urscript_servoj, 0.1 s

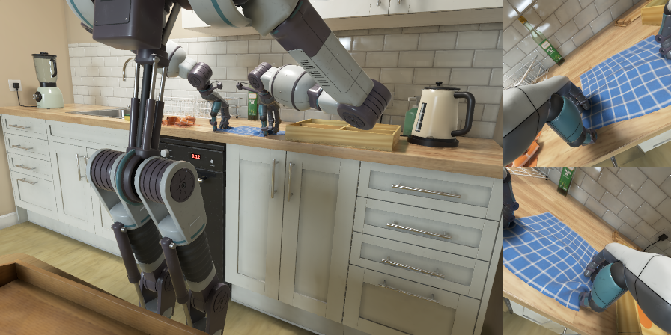R joints 55 33 -66 117 19 -90 68, 603 -25 930, 1 -1 -100, 100 -1 1, 37, tips 22 33 152, 30 92 154, 6 89 154. L joints 101 57 -120 121 32 -57 88, 604 226 931, 1 1 -100, -100 0 -1, 50, tips 21 -22 153, 30 -93 155, 6 -93 154. Torso joints 553. Base. Camera -654 -606 1128, 86 45 -25, 47 -88 3
servoj([0.9604, 0.5824, -1.1455, 2.0443, 0.3396, -1.5634, 1.1932]) # right
rq_move(176) # right
set_thumb([0.022, 0.033, 0.152]) # right
set_index([0.030, 0.092, 0.154]) # right
set_middle([0.006, 0.089, 0.154]) # right
servoj([1.7583, 0.9971, -2.0911, 2.1099, 0.5536, -0.9982, 1.5431]) # left
rq_move(147) # left
set_thumb([0.021, -0.022, 0.153]) # left
set_index([0.030, -0.093, 0.155]) # left
set_middle([0.006, -0.093, 0.154]) # left
set_torso([0.553])
set_base([0.000, 0.000, 0.0000])

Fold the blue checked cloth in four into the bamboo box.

servoj([0.9596, 0.5827, -1.1459, 2.0460, 0.3390, -1.5647, 1.1935]) # right
rq_move(175) # right
set_thumb([0.021, 0.031, 0.153]) # right
set_index([0.030, 0.090, 0.154]) # right
set_middle([0.006, 0.087, 0.154]) # right
servoj([1.7565, 0.9980, -2.0916, 2.1124, 0.5505, -0.9996, 1.5434]) # left
rq_move(146) # left
set_thumb([0.021, -0.021, 0.154]) # left
set_index([0.030, -0.092, 0.154]) # left
set_middle([0.006, -0.094, 0.154]) # left
